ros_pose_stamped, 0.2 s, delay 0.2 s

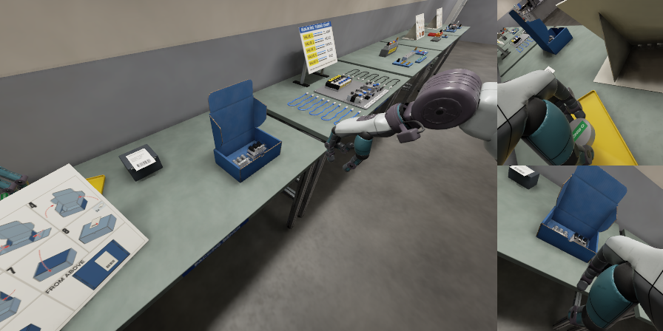R 604 -268 210, -1 0 -100, 80 60 -1, 16, tips 21 33 153, 23 83 155, 9 55 93. L 526 710 139, 0 0 -100, -36 93 1, 44, tips 21 -26 153, 30 -89 155, 6 -90 154. Base. Camera 203 0 584, 72 0 -70, 0 -100 0
right_pose: {position: {x: 0.6037, y: -0.2679, z: 0.2103}, orientation: {x: -0.445, y: -0.895, z: 0.003, w: 0.003}}
right_gripper: {position: 0.0157}
right_thumb: {thumb_x: 0.0214, thumb_y: 0.0328, thumb_z: 0.1535}
right_index: {index_x: 0.0230, index_y: 0.0831, index_z: 0.1549}
right_middle: {middle_x: 0.0087, middle_y: 0.0546, middle_z: 0.0931}
left_pose: {position: {x: 0.5262, y: 0.7102, z: 0.1387}, orientation: {x: 0.184, y: -0.983, z: -0.003, w: 0.000}}
left_gripper: {position: 0.0435}
left_thumb: {thumb_x: 0.0214, thumb_y: -0.0259, thumb_z: 0.1531}
left_index: {index_x: 0.0303, index_y: -0.0894, index_z: 0.1546}
left_middle: {middle_x: 0.0056, middle_y: -0.0902, middle_z: 0.1542}
base: {forward: 0.0000, left: 0.0000, turn_left: 0.000}

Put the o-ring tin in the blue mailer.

right_pose: {position: {x: 0.6038, y: -0.2678, z: 0.2102}, orientation: {x: -0.445, y: -0.895, z: 0.003, w: 0.003}}
right_gripper: {position: 0.0156}
right_thumb: {thumb_x: 0.0215, thumb_y: 0.0329, thumb_z: 0.1535}
right_index: {index_x: 0.0228, index_y: 0.0829, index_z: 0.1552}
right_middle: {middle_x: 0.0087, middle_y: 0.0544, middle_z: 0.0925}
left_pose: {position: {x: 0.5318, y: 0.6998, z: 0.1420}, orientation: {x: 0.192, y: -0.981, z: -0.003, w: 0.000}}
left_gripper: {position: 0.0290}
left_thumb: {thumb_x: 0.0216, thumb_y: -0.0349, thumb_z: 0.1512}
left_index: {index_x: 0.0297, index_y: -0.0838, index_z: 0.1536}
left_middle: {middle_x: 0.0057, middle_y: -0.0869, middle_z: 0.1534}
base: {forward: 0.0001, left: -0.0001, turn_left: 0.000}
